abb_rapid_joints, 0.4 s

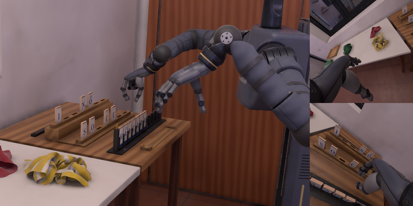R joints 82 58 -92 124 -138 83 -88, 515 -244 141, 5 2 -100, 93 -37 4, 22, tips 15 29 124, 23 65 126, 7 65 125, -10 41 64, -22 40 58. L joints -13 69 50 127 78 -97 20, 380 438 293, 0 0 -100, -100 0 0, 96, tips 15 12 123, 21 -106 124, 4 -106 125, -13 -107 122, -28 -104 102. Torso joints 648. Base. Camera 515 1777 654, -5 -97 -25, -100 3 6
T_ROB_R: MoveAbsJ [82.0,58.4,-92.0,123.6,-137.7,82.9,-87.6], vmax, fine, tool0;
T_ROB_R: g_MoveTo 21.7;
T_ROB_R: Set_thumb [14.7,28.6,124.1];
T_ROB_R: Set_index [23.4,65.2,125.5];
T_ROB_R: Set_middle [6.6,65.3,124.8];
T_ROB_R: Set_ring [-9.9,41.1,63.6];
T_ROB_R: Set_little [-21.6,39.7,57.8];
T_ROB_L: MoveAbsJ [-12.9,68.8,50.4,126.7,78.4,-96.8,19.7], vmax, fine, tool0;
T_ROB_L: g_MoveTo 96.0;
T_ROB_L: Set_thumb [15.1,12.0,123.1];
T_ROB_L: Set_index [21.1,-105.7,124.2];
T_ROB_L: Set_middle [4.0,-106.2,125.3];
T_ROB_L: Set_ring [-12.5,-106.9,121.5];
T_ROB_L: Set_little [-28.1,-104.4,102.2];
Set_torso [648.1];
Set_base [0.0,0.0,0.0];

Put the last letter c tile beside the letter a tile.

T_ROB_R: MoveAbsJ [81.6,49.7,-91.5,102.3,-135.3,75.3,-97.6], vmax, fine, tool0;
T_ROB_R: g_MoveTo 22.1;
T_ROB_R: Set_thumb [14.8,28.8,124.2];
T_ROB_R: Set_index [23.3,65.7,125.5];
T_ROB_R: Set_middle [6.6,65.4,124.8];
T_ROB_R: Set_ring [-9.9,40.2,65.8];
T_ROB_R: Set_little [-21.4,39.6,59.0];
T_ROB_L: MoveAbsJ [-12.9,68.8,50.5,126.8,78.4,-96.9,19.7], vmax, fine, tool0;
